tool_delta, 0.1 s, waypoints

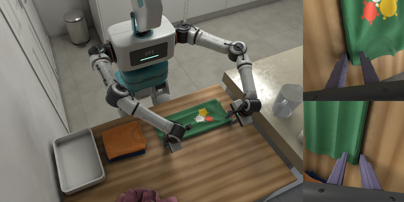R 57 1129 623, -13 94 32, 36 35 -87, 30. L 416 1129 765, -13 94 32, -36 -35 86, 30. Base. Camera 1952, -2 78 63, 100 2 0

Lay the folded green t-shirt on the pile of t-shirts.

R500503494496500500506 L500499494504500500506 B500500500
